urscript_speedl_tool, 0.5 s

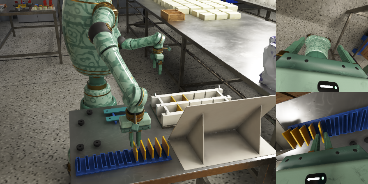R -9 665 820, 0 100 0, -97 0 -24, 15. L 133 708 1655, 0 100 0, 24 0 -97, 110. Base. Camera 1545, 0 47 88, 100 -1 0

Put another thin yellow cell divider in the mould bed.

speedl(in_tool([-0.001, 0.000, 0.058, 0.00, 0.00, 0.00]), a=5) # right
rq_move(221) # right
speedl(in_tool([0.000, 0.000, 0.000, 0.00, 0.00, 0.00]), a=5) # left
rq_move(0) # left
set_base([0.000, 0.000, 0.000])
